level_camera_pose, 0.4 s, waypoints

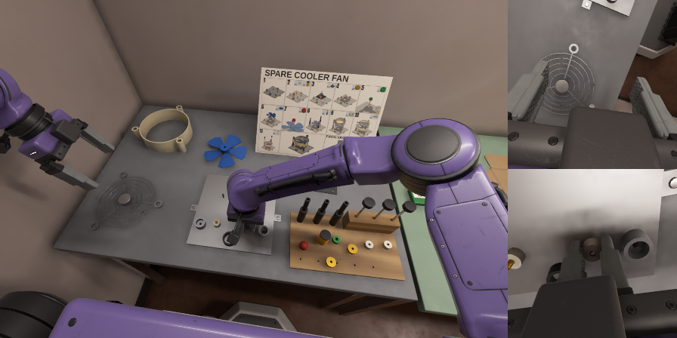R -18 649 264, 1 100 0, 99 -1 -13, 21. L -348 409 308, 38 93 1, 3 -1 -100, 94. Base. Head 8 54. Camera 682, 0 81 59, 100 0 0
R496662316501600500599499487021 L413602327538593501503499400094 B500500500 E500500

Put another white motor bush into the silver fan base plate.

R495665316501600500599499487013
